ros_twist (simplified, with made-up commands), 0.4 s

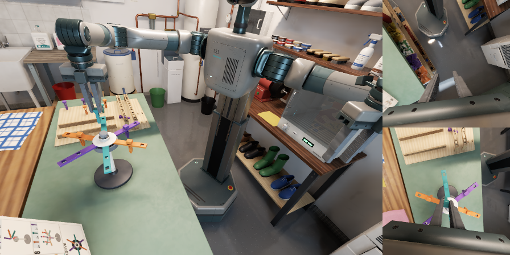R 708 -179 1215, -1 1 -100, -75 66 2, 17. L 362 553 1272, -1 0 -100, -70 71 1, 44. Base. Camera 912 448 1595, -63 -49 -60, -67 74 10

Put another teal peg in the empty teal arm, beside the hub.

right_twist: {linear: {x: 0.101, y: 0.249, z: -0.016}, angular: {x: -0.01, y: -0.01, z: 0.53}}
right_gripper: {position: 0.009}
left_twist: {linear: {x: 0.000, y: 0.001, z: 0.000}, angular: {x: 0.00, y: 0.00, z: 0.00}}
left_gripper: {position: 0.044}
cmd_vel: {linear: {x: 0.000, y: 0.000}, angular: {z: 0.000}}
